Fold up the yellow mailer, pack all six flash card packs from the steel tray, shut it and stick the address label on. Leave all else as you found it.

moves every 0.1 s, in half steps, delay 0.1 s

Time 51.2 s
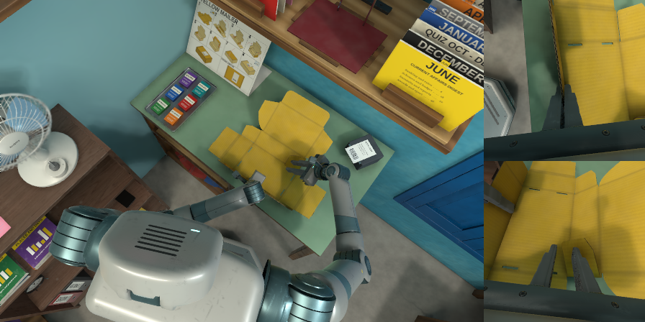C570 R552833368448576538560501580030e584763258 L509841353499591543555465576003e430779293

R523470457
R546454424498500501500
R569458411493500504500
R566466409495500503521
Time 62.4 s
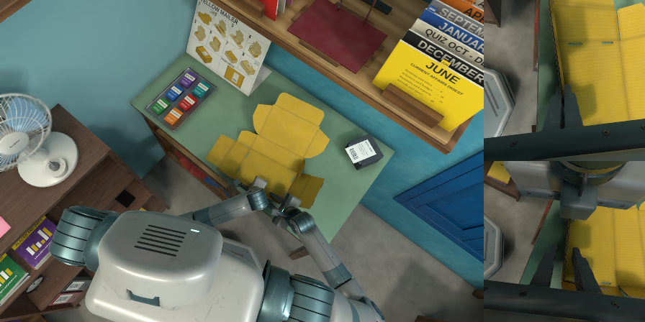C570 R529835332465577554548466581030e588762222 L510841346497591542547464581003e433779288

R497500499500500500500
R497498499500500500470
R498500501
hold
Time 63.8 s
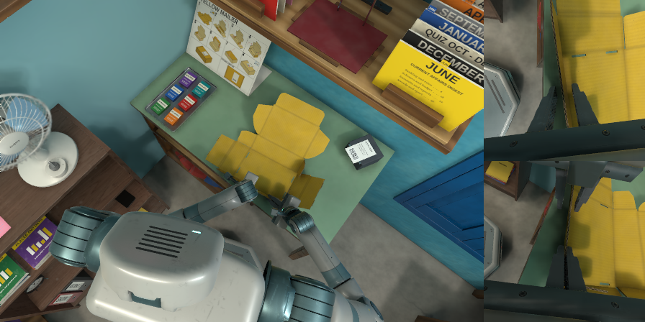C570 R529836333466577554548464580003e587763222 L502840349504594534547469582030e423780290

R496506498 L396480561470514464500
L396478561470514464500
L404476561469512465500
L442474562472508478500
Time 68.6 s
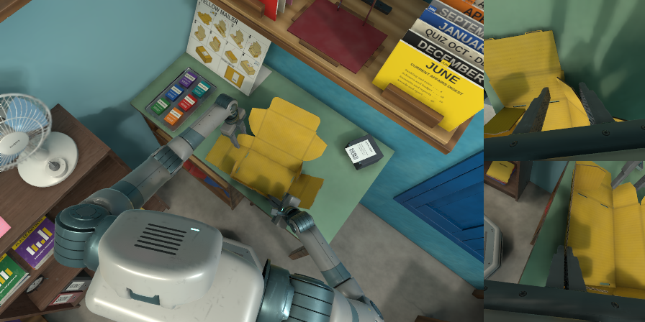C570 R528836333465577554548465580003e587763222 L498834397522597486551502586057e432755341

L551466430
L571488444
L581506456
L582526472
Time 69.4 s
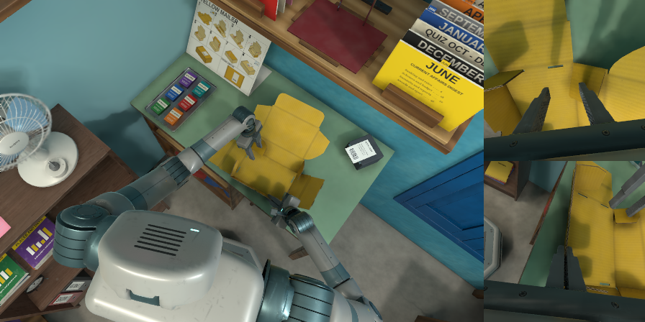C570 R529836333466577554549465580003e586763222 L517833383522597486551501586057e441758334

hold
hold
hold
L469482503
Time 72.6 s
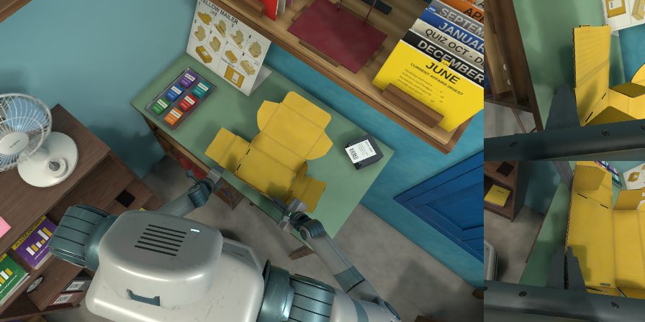C570 R530833332453564561554466577003e595756221 L481839372538562569544423546000e389779276

R493516500483500477500 L510494496488500477500
R493516500486500478500 L521490489488500481500
R496516498487498480500 L532482483489500483500
R498516497488498484500 L541472474e514504491
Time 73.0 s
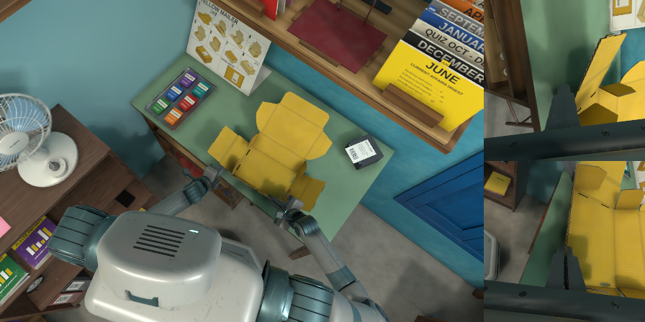C570 R529834333460571558552465578003e590761220 L482839371545562564535422551000e385778278

L547466470495500492500e523506483
R498512494 L547466470
L544472472
L536480478
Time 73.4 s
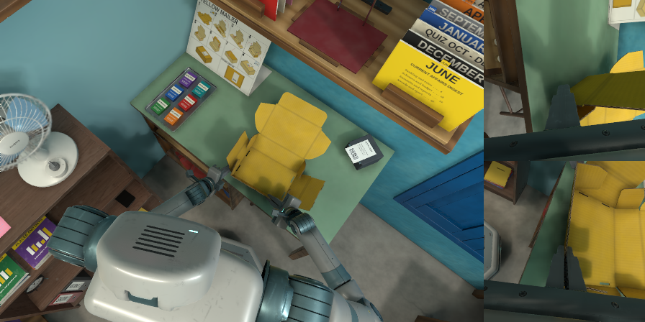C570 R528835333465575556550465579003e587762221 L488834367548562562531422554000e388779277

R494508499 L526488481
L497496492
R493506504 L454502505501504497500
R493508507497500499500 L416502506
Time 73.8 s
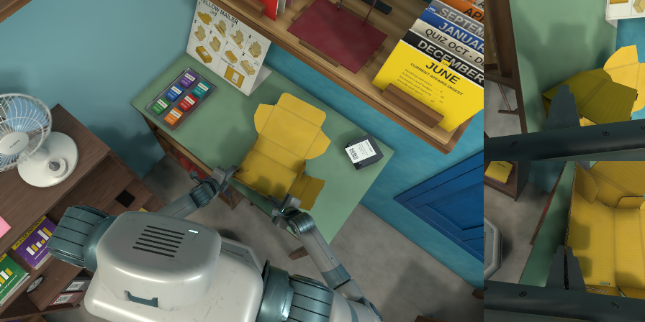C570 R529835332466576555549465580003e587763221 L492832366547562563531422554000e391779275

R495506510498502501500 L392490494499504498500
R497506514496504505500 L413476486492504503500
R500506514491504508500 L457466487481504512500
R501506516486504511500 L498462494470504519500
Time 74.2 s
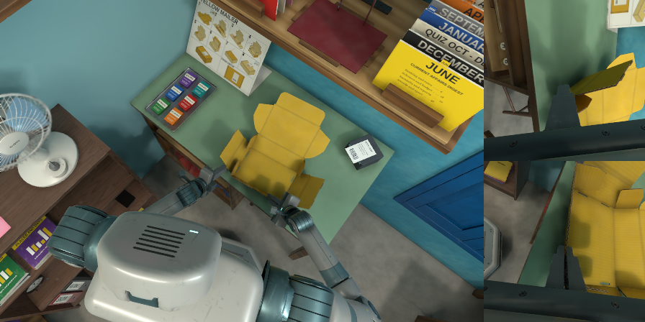C570 R529836334467577554549465580003e586764223 L479831365549562561532422554000e377775276

R505506518482504513500 L524462497462504526500
R506506520480504513500 L534462502459504528500
R506506520480504513500 L538460504458504531500
R505506518480504513500 L542458514457504529500
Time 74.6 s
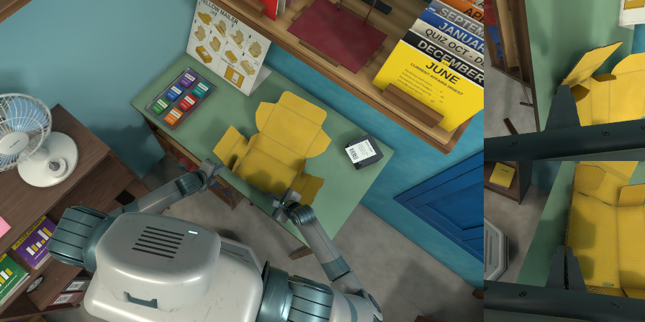C570 R529835337464579549553474581003e587763228 L480825365542577549540436565000e378774290

R505508518481504512500 L548458524458506531500e617494625
R505508518481504512500 L553458540458506531500
R504508521481506512500 L560458550460506530500
R504506521482506513500 L564460564462504529540
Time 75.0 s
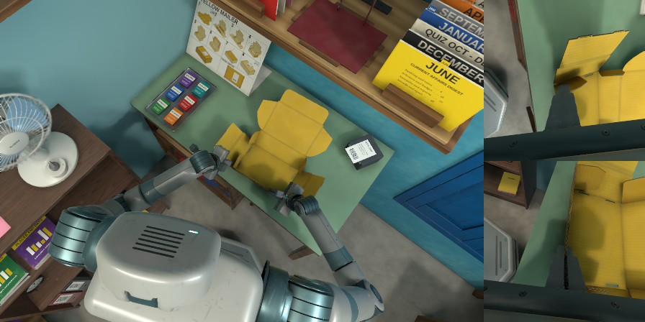C570 R530835340459581542556486582003e589763235 L487819368529591530551459576000e394774308

R503506519481504514500e507494548 L568468578465504527540
R503506519484504512500 L570478593467504523540
R502506515 L573488608472502520540
R500506512495504503500 L570496612476502518540
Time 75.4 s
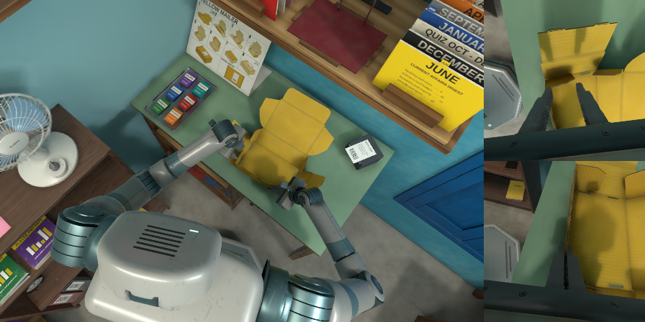C570 R530835343455582535558497581003e590762242 L497815380515598510557483580046e417766329

R499506510 L565502608482502513513
R500506507 L558510596488502510500
L547516579493500507500
L535516559
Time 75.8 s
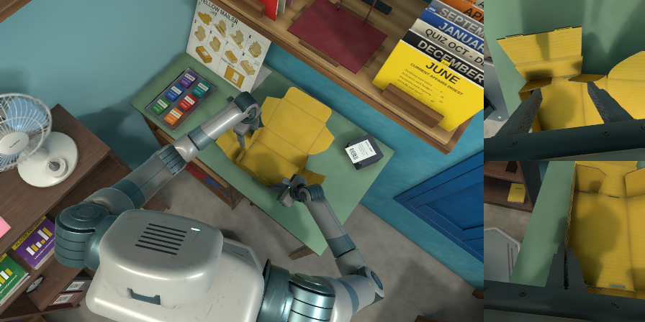C570 R531835345454582534559500580003e590762243 L509815397506600497559498581088e439751344

L520512535
hold
hold
hold
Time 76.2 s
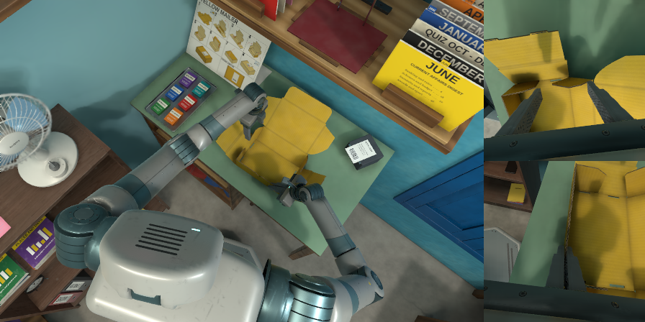C570 R531835345454582534560500580003e590762244 L513818404504600496559501581088e449742348

hold
hold
hold
L496516498
L493534497
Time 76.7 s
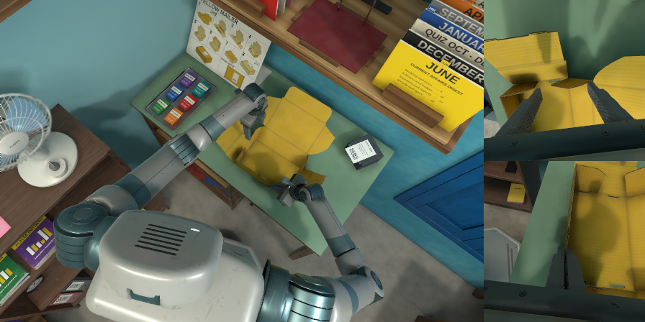C570 R531835345454582534560500580003e590762244 L513818404505600496559500581088e449742348

L492542495
L492538491
L489524486
L485514476
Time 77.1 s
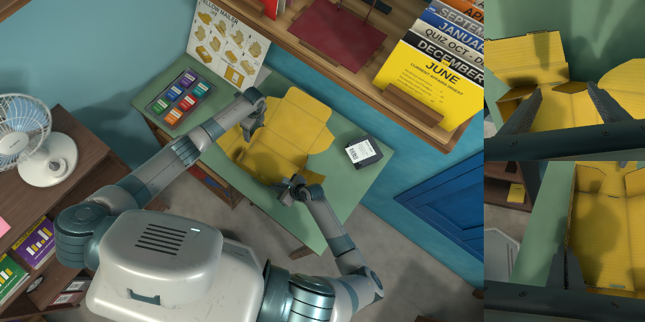C570 R531835345454582534560500580003e590762244 L513824403504600496559500581088e449743347

L476504466
L470504453
L465510444
L463518441
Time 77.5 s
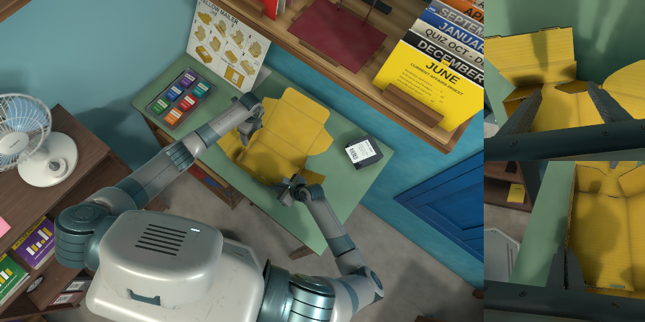C570 R531835345454582534560500580003e590762244 L510824399506600498558498581089e444748344

L465526441495502503500
R499506498498502501527 L469532446
L478532457
R503498498498500501500 L485528472
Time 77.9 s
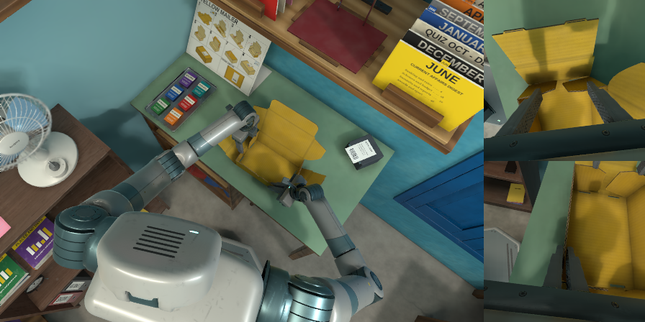C570 R531836345454582534560500580023e589762244 L505825391507600499559497581087e435756339

R519464488501498497500
R534434476502494496500 L488528481
R537420469503486493500
R532424473505476490500
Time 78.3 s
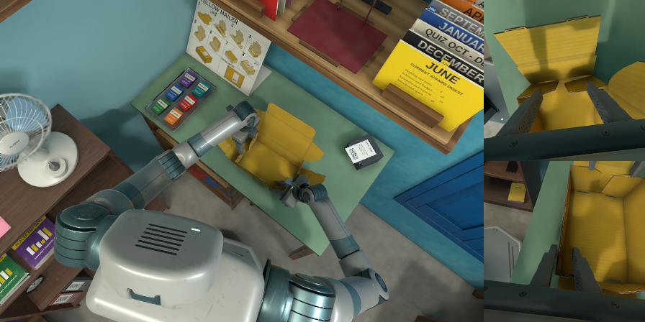C570 R534830343454582534559499581030e592760242 L505825390505600497559500580087e435756339

R521438480506466487500
R513450487508460483500
R509456492508456483500
R510460494509456480490
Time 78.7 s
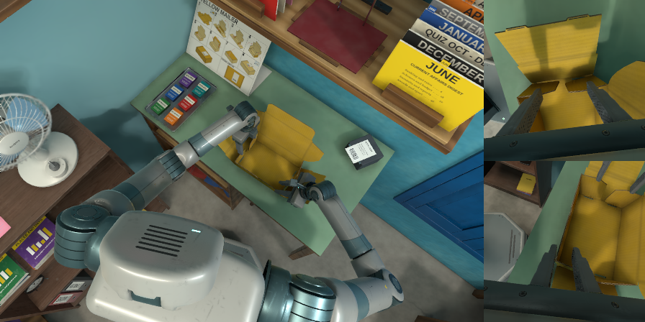C570 R538821340455584529544492590030e600754242 L505825390504600496559501580087e436756339

R515464493509454480500
R522470493509454480500
R531476492509454480500e532460532
R542480495509454480500
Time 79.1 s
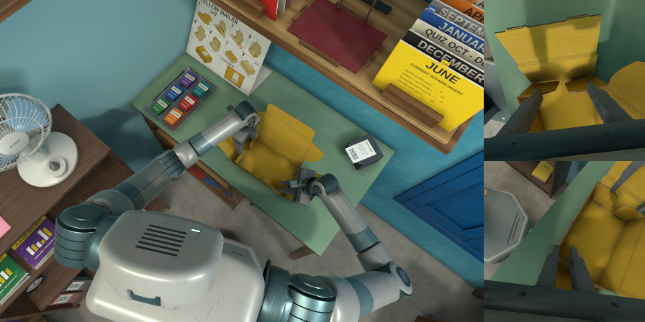C570 R541815339458588523519484597020e604749246 L505825390504600496559501580087e436756339

R549484495509454480500
R552486493508454479500
R555486494508454479500
R555486494508454479500
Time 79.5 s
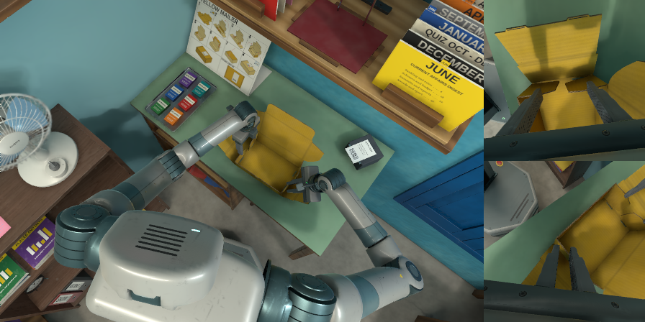C570 R548813338463591517493478597020e610742250 L505825389504600496559501580087e435756339

R555486494506454480500
R556488495509454480500
R556486495509454480500
R558488494508454479500
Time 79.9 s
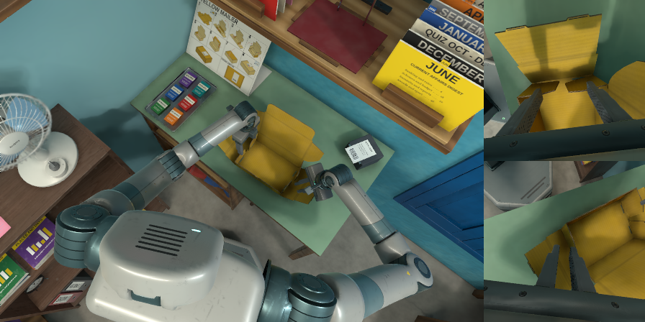C570 R557811337469594513466477591020e613737252 L505825389504600496559501580087e435756339

R557486497508454479500
R557486497508454479500
R557488497508454479500
R558490494509456480500
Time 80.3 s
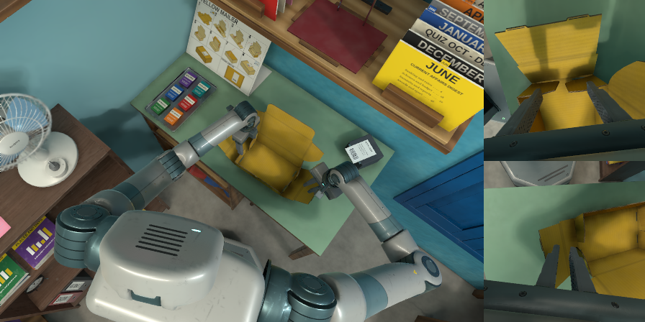C570 R567809336477597511442478578020e617732253 L505825389504600496559501580087e435756339

R556500491507460481500
R557512485507466484500
R559536477504476488500
R557550471503484493500
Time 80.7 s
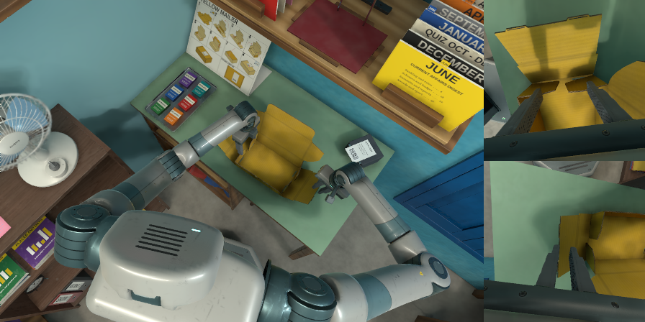C570 R576810335484598510425481563020e619728252 L505825389504600496559501580087e435756339

R541546474
R523526483501496497500
hold
hold
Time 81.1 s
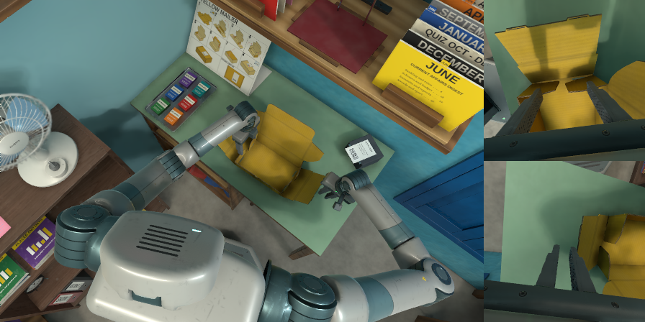C570 R582816331486598510421483559020e620727248 L505825389504600496559501580087e435756339

hold
R498534501
R499564503500498500500
R494576506
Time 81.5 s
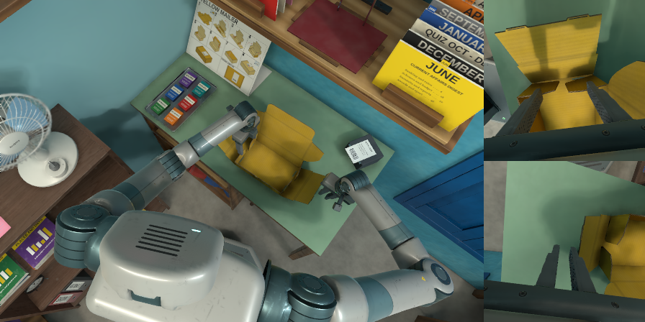C570 R583819331486599510421483559020e620728247 L505825389504600496559501580087e435756339

R487560513501496502500
R472524523507498507500
R454490532511498514500e494508509
R434462546518500524500e499500503
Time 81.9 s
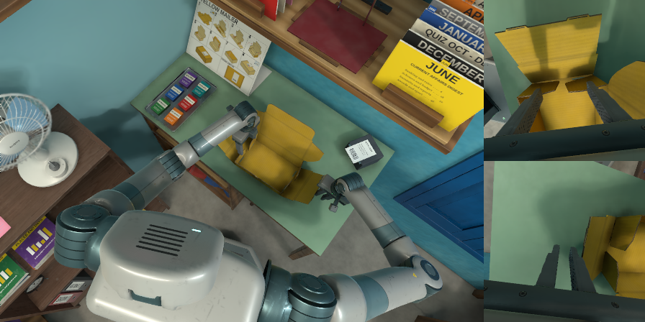C570 R580827333484598511421480558020e617733249 L505825389504600496559501580087e435756339

R419448556523500533530
R411448561525500536500
R409454562524500534500
R414468559519500526500
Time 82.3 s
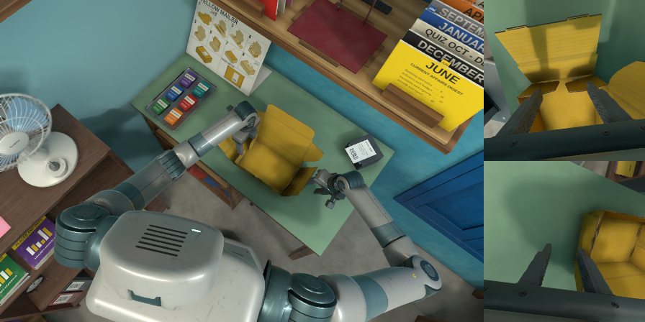C570 R569821342468592522425461554049e616733249 L505825389504600496559501580087e435756339

R421486555513500518500
R432506545
R440522540
R454538532
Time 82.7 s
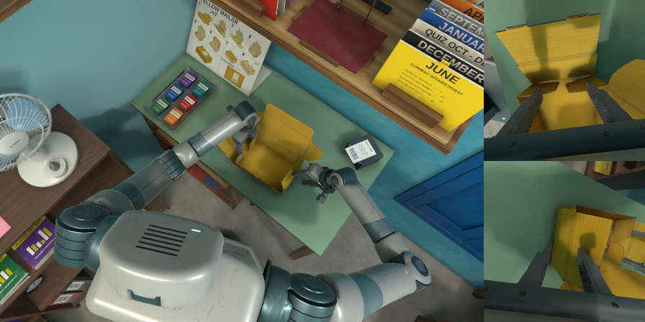C570 R557819350460587529429451551049e613738253 L505825389504600496559501580087e435756339

R463546523
R475538516
R485524507
hold
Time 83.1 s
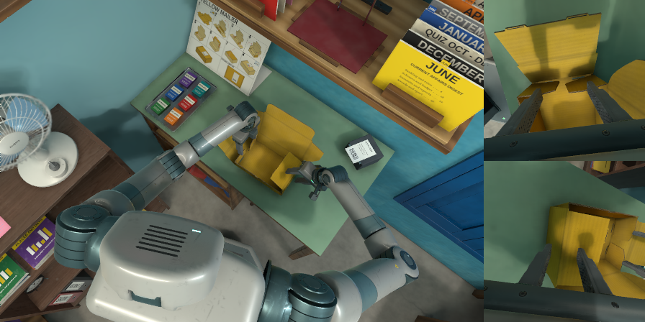C570 R552825354459586529430450551049e608743257 L505825389504600496559501580087e436756339

hold
hold
hold
hold
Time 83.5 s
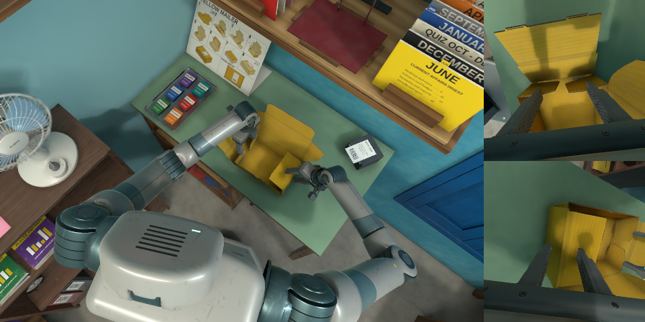C570 R552825354459586530430450551049e607744257 L505825389504600496559501580087e436756339

R489508505490500488500
R484512508481500474500
R482516509475500464500
R486518509472500459500
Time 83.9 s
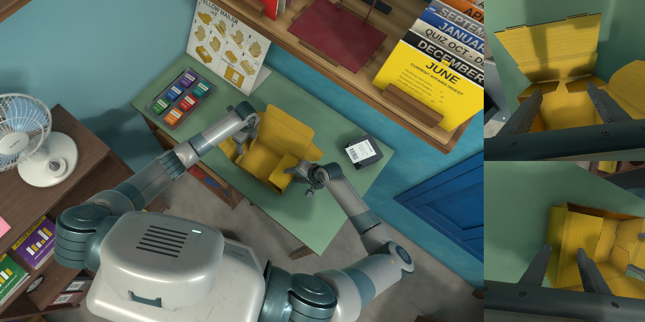C570 R551826355465590525427457553049e606744260 L505825389504600496559501580087e435756339

R490524506470500455500
R492528503470500455500
R494536502471500457500e440506597
R497546499471500462493
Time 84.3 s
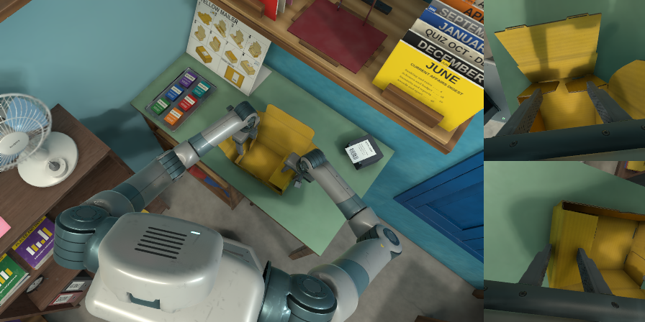C570 R550827356485598512420481557049e600745273 L505825389504600496559501580087e436755339

R501562494479500471500
R506576491484500479488
R505578492
R506580491
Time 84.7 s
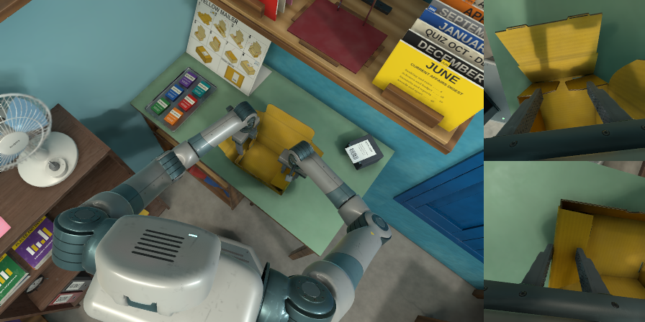C570 R550828356497600502419497558044e594744284 L505825389505600496559500581086e436755339

R498500508500500500500 L500504507
R497442518504500502506
hold
hold
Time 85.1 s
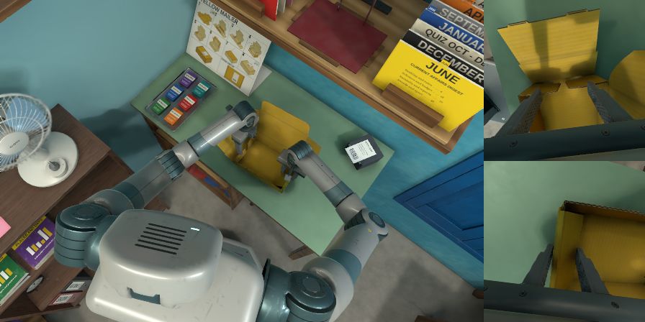C570 R550831357498600501419498558045e592746284 L505825390504600496559500581088e435756339

hold
hold
hold
hold
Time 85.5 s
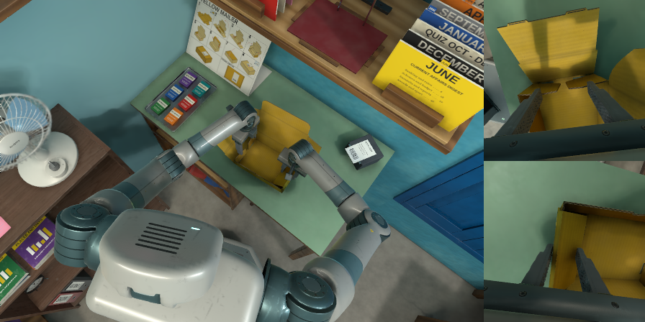C570 R550829357497600502419497558045e594745284 L505825390504600496559500581088e435756339

hold
hold
R500506496499500498500 L501506497
R501512494 L502508496500498500500
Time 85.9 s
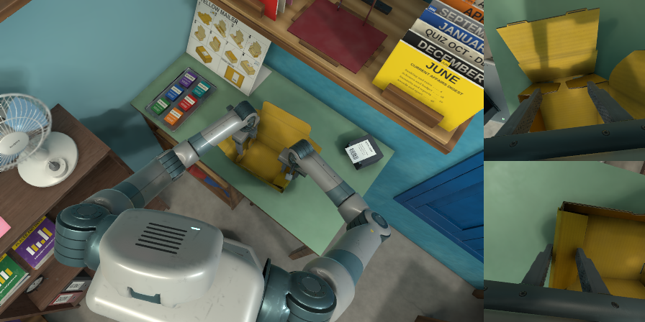C570 R550829357497600502419497558045e594745284 L505825390504600496559500581088e435756339

R503518493498498497500 L504510495500496500500
R504518495498498497500 L504512495
R502514496 L501514494
L497516492500498500500
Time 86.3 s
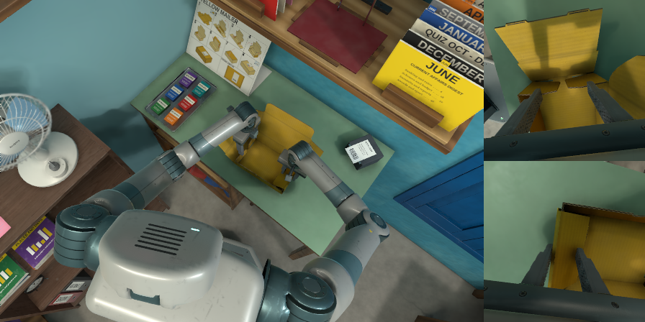C570 R551831356499600501418499557044e593745284 L506825389504600497558500581088e436756339

R500504500499500498500
R500502500
hold
L494516494500500500490
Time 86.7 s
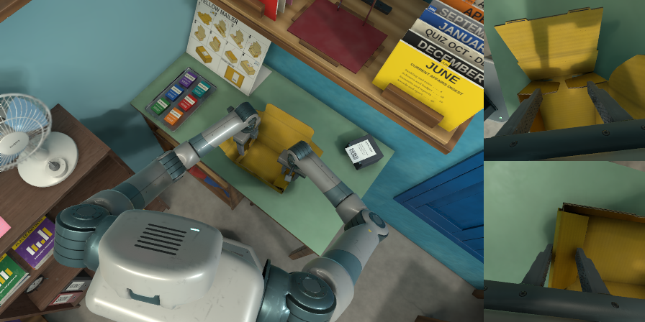C570 R551832356499600500418499557044e592746284 L506825389505600497558500582088e436756339

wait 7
R500500500
hold
hold
R500502500
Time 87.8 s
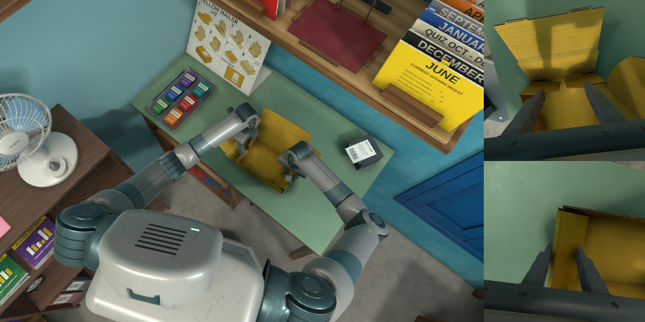C570 R551832356499600500418499557044e592746284 L506826389505600497558500582077e436756338

R498506501
R497512502
R495514503501500497497
R497516502
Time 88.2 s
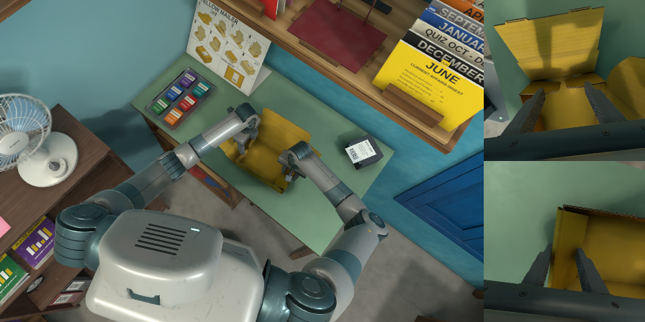C570 R551833357499600500418499557045e592746284 L506826389505600497558500582077e436756338

R497516502
R498516501
R498516501
R498516501500500500497
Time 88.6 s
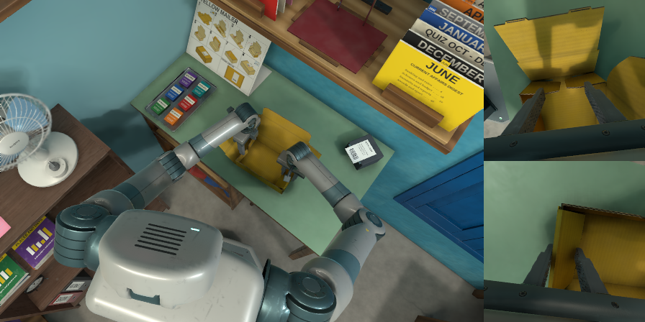C570 R551836357500600500418500557042e591747285 L506826389505600497558500582077e436756338

R499514498500500500497
R499514498
R499512498
R499508498500500500497
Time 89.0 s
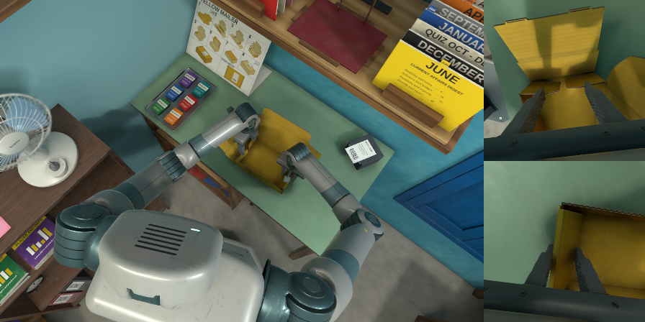C570 R551838357500600500418500558039e590748285 L506826389505600497558500582077e436756338

R501502497500500500490
R502500496500500500490
R504498495500500500493
R506498494500500500490
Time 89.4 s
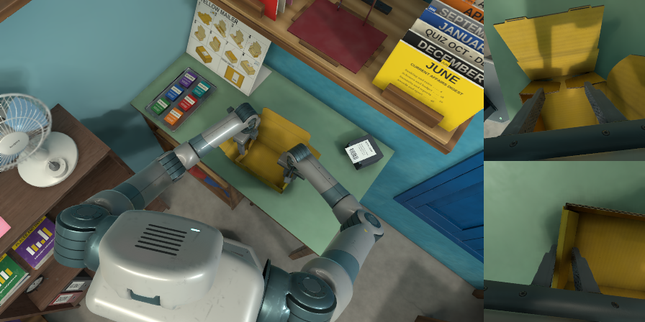C570 R552839356501600500418500558027e590748284 L506826389505600497558500582077e436756338

R507496493500500500490
R507494493500500500491
R507492493500500500493
R504490495
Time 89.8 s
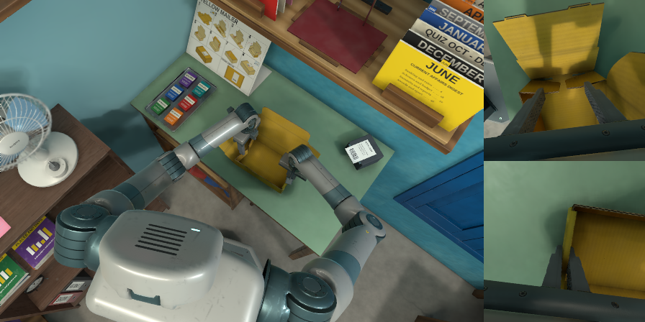C570 R553839355500600500418500557009e591748283 L506826389505600497558499582077e436756338

hold
R503492498
hold
hold
